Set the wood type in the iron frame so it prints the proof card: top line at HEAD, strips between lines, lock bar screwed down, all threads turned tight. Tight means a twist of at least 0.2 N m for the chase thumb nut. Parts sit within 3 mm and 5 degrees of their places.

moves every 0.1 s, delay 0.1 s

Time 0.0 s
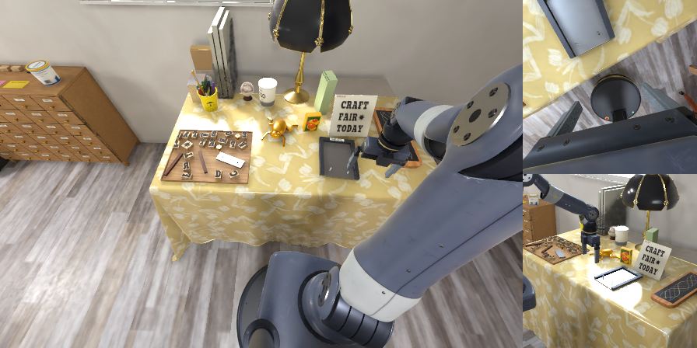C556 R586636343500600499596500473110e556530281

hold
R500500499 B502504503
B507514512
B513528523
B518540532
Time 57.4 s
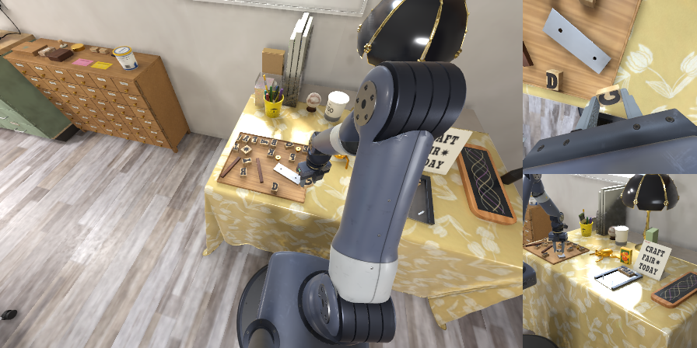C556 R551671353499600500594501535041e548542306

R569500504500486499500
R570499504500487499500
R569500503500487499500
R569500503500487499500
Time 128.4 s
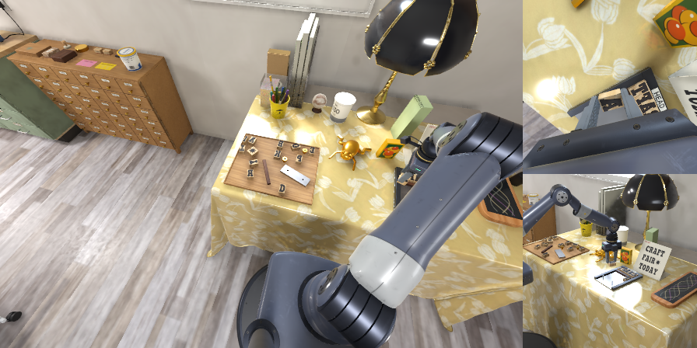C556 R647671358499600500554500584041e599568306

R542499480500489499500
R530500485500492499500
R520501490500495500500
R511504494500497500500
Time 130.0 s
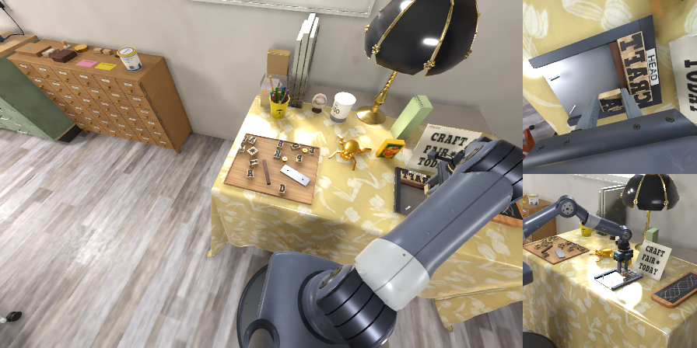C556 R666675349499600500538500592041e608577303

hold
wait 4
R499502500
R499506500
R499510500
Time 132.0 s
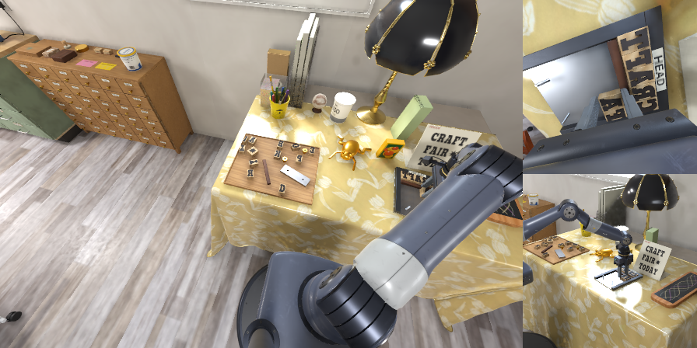C556 R666682350499600500538501593046e609582305

R499497499
R499494499
R499490500
R498484500
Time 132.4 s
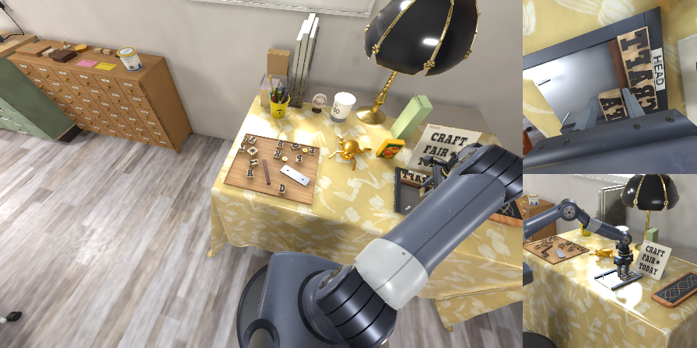C556 R666681350499600500538500592046e609581304

R494482502500500500506
R482488506
R470495512
R457498518
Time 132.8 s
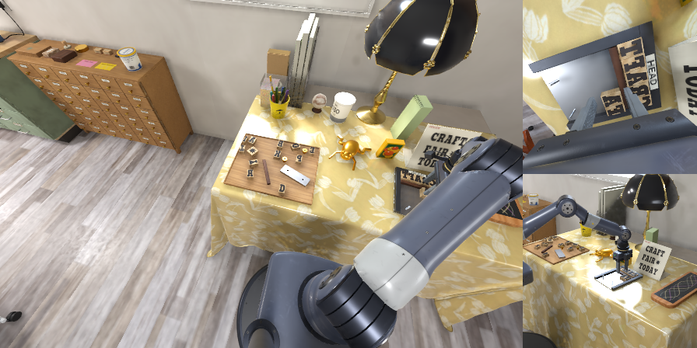C556 R661675352499600500538500592052e604574305

R446499523
R441499525
R439499525
R440499525
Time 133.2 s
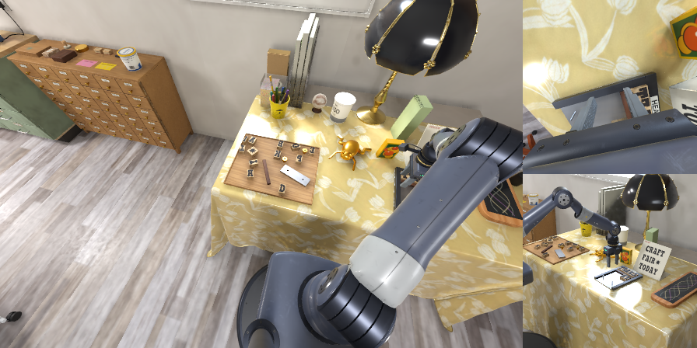C556 R641675361500600500538500593052e595568309

R440499525
R440498525
R440498525
R441499524
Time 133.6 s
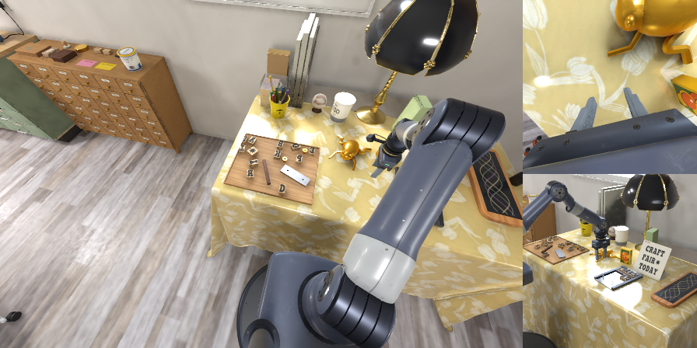C556 R611675373500600500538500592052e578562317

R439499525
R440499525
R439499525500499501500
R440499524
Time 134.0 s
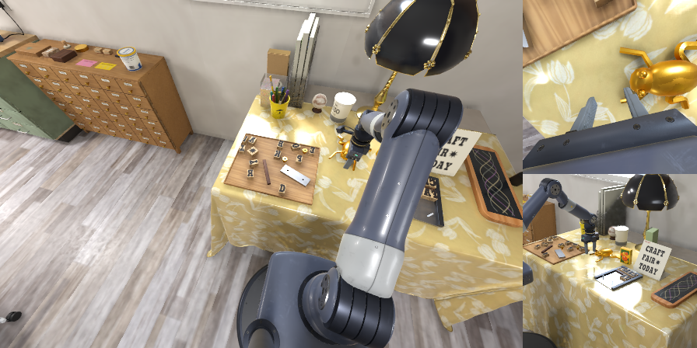C556 R585675385500600500538500593052e564562323

R440499525
R441499525
R441499524
R439498525
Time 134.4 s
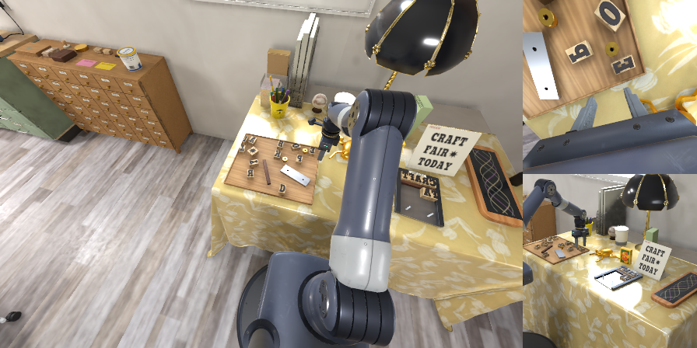C556 R558675396500600500537500593052e549567329

R441499524
R440499524
R441499524
R444499523
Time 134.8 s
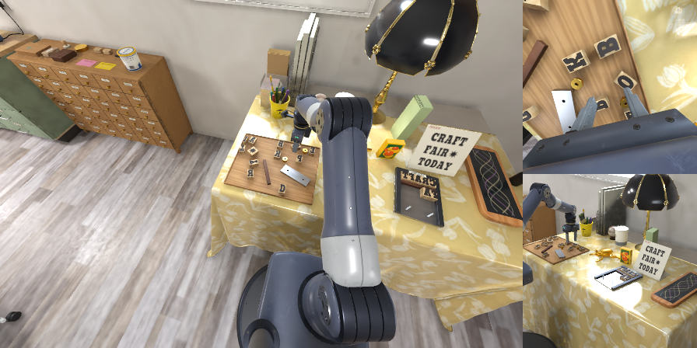C556 R532674407500600500537500593052e536576334

R447499522
R453499519
R463499515
R473499510
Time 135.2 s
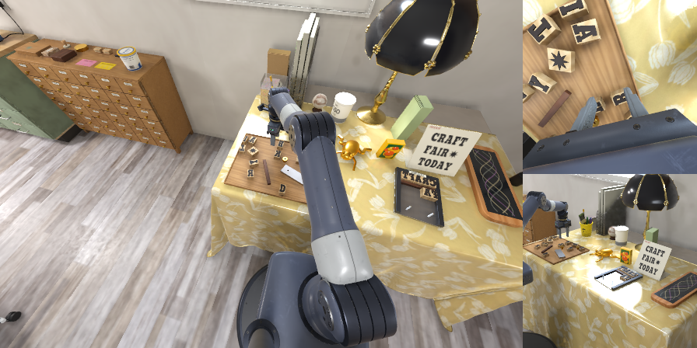C556 R510674416500600500537500593052e525592338

R483499506
R491501503
R496504501
R499504500
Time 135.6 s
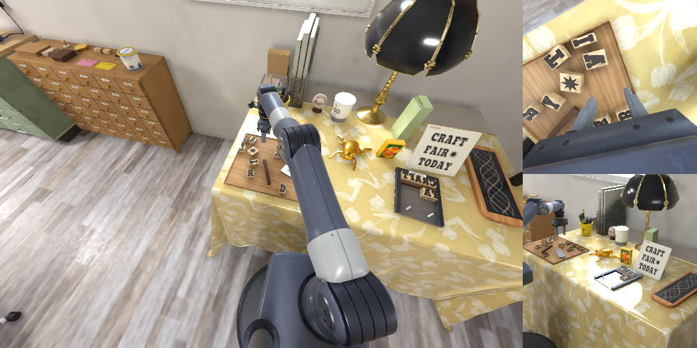C556 R503675419500600500537500593052e522598339

R500503499
hold
hold
hold
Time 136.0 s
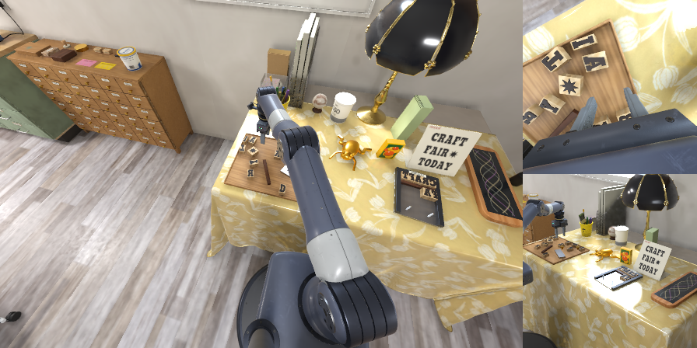C556 R503676419500600500537500593052e522599339

hold
hold
R502499499
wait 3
B498504500
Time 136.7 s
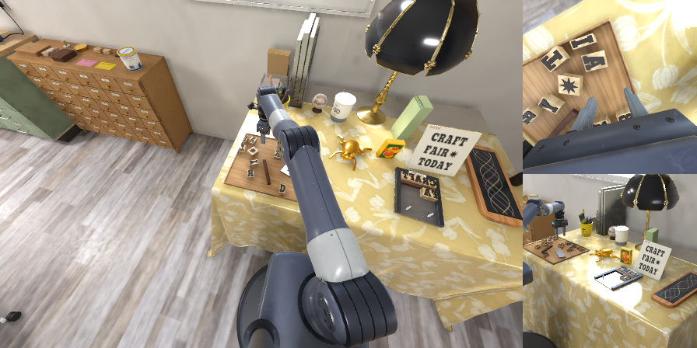C556 R503676420500600500537500593052e523599339

B494513500
B490521500
B490521500
B495513500
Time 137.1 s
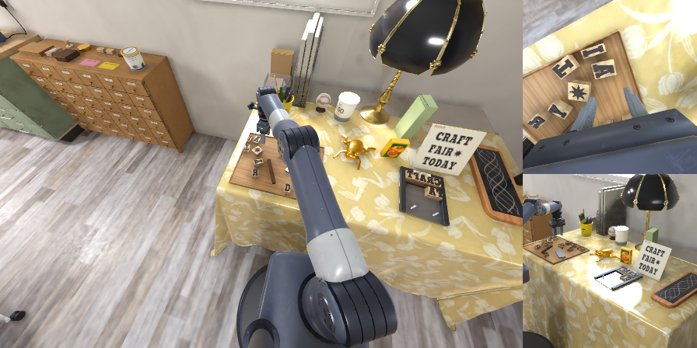C556 R503676420500600500537500593052e523599339

R504499499 B500512500
B504521500
B506533500
B507535500
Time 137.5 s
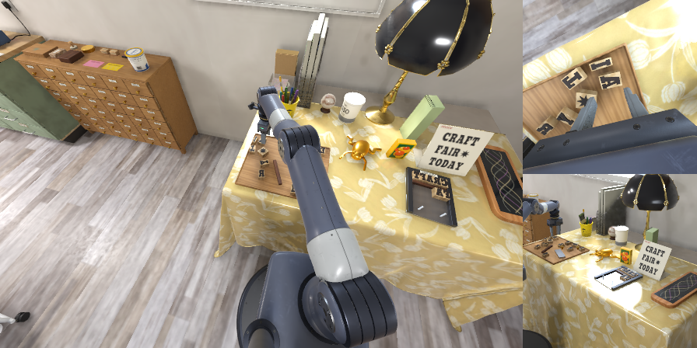C556 R503676420499600500537500593052e522599339

B505527500
hold
hold
hold
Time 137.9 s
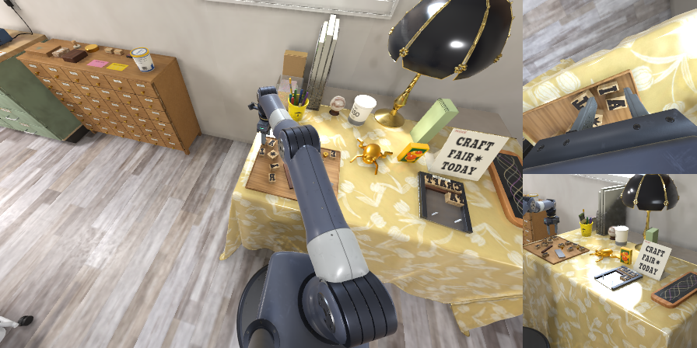C556 R504676419500600500537500593052e523598339

hold
hold
hold
hold
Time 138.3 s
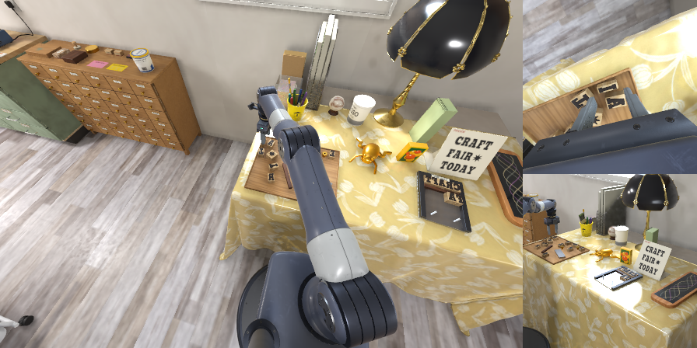C556 R503676419500600500537500593052e523598339

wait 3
R500500499
R499502500500501500500
R499506500
R499510499
R499512499
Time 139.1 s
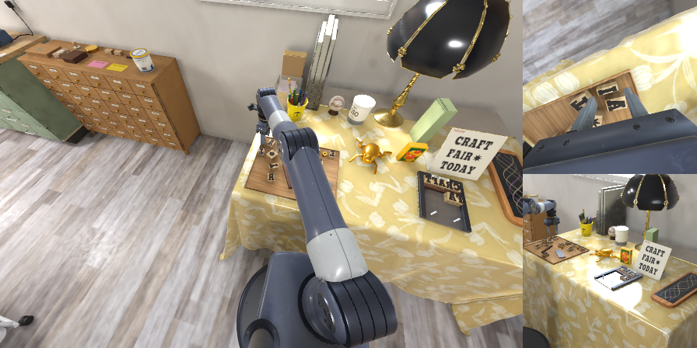C556 R503678420500600500538500592052e522601339

R500511499
R501507499
R501503499
hold
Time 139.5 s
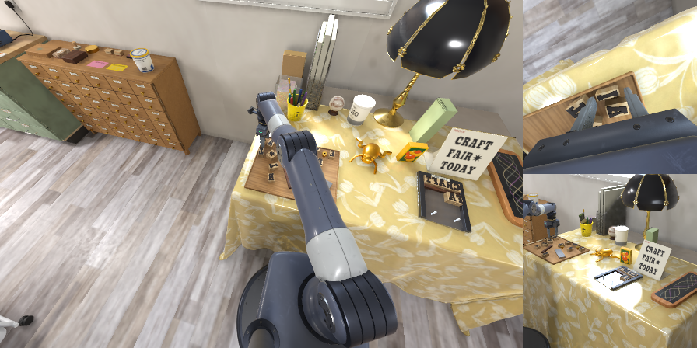C556 R503683420500600500538500592052e522604340

hold
R500498499500500500483
hold
hold
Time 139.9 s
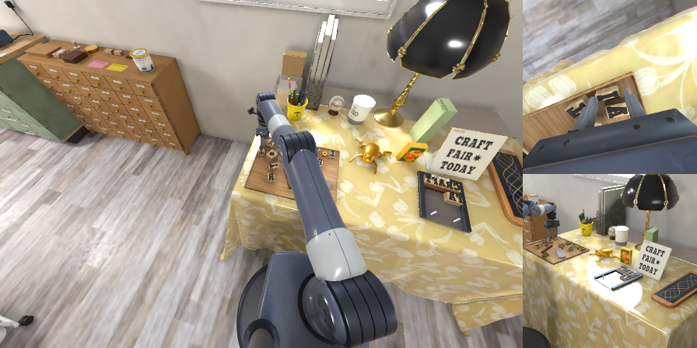C556 R502683420500600500538500592043e522604340

hold
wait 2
R501493499
R501486499
R503474498501501500500
